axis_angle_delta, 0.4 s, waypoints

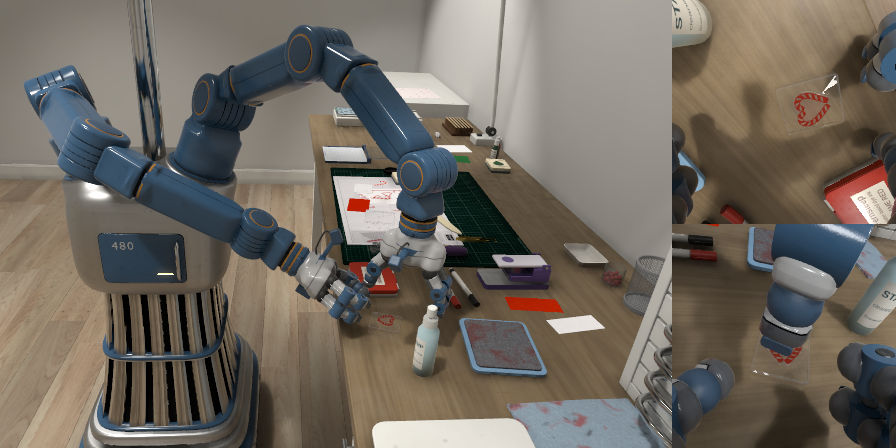R 453 443 803, 29 85 -44, 95 -22 20, 56, tips 0 -40 116, 15 39 117, -15 39 117. L 484 522 842, -2 -4 -100, -51 -86 4, 109, tips 0 67 117, 15 -65 118, -15 -65 118. Camera 1245 309 1345, -89 10 -44, 8 99 5

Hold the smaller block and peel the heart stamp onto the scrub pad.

right position: 0.5 2.1 -1.4; rotation: 0.95 -0.30 0.07 0.4; gripper: 5.6; thumb: 0.0 0.0 0.0; index: 0.0 0.0 0.0; middle: 0.0 0.0 0.0
left position: 0.0 0.0 0.0; gripper: 7.6; thumb: 0.0 -1.9 -0.1; index: 0.0 1.7 -0.1; middle: 0.0 1.8 -0.1
